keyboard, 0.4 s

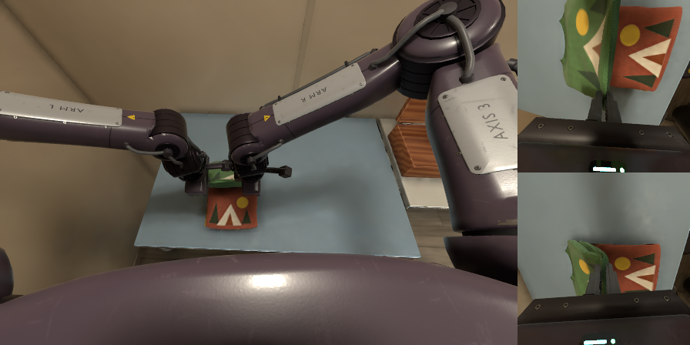R -20 572 296, -1 97 24, 0 24 -97, 7. L -163 571 296, 0 97 23, 1 23 -97, 6. Base. Camera 1515, 0 86 50, 100 0 0

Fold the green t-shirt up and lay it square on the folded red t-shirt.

R> a1 f12 s16 i1 x2 L> f13 s17 i2 x1
